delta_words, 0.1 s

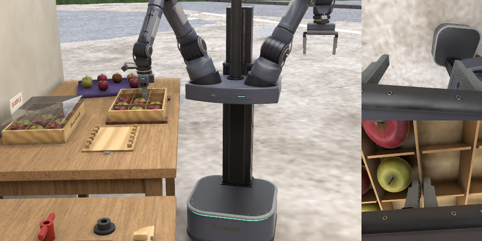R -177 535 1987, 0 100 1, 1 -1 100, 6. L 585 327 1921, 0 100 0, -97 0 26, 110. Base. Camera 578, -1 31 95, 100 3 0

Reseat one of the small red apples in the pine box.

R right 1 up 7 tipaway 0 open 2 L right 0 B500500500
